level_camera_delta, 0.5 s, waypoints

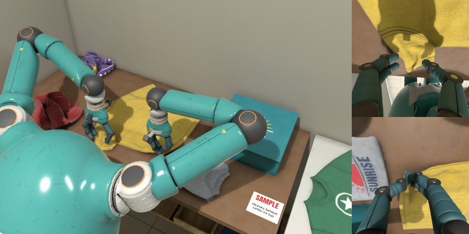R -55 858 762, 0 100 0, -88 0 48, 0, tips 0 -5 145, 12 -3 144, -12 6 147. L -283 861 825, -7 100 -4, 87 4 -49, 48, tips 0 34 145, 12 -32 147, -12 -32 147. Base. Camera 897, 0 68 74, 100 0 0

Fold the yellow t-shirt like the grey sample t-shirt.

Rt500528481i500482488m500475486 L502505499501500499497t500499501i500501500m500501500 B500500500
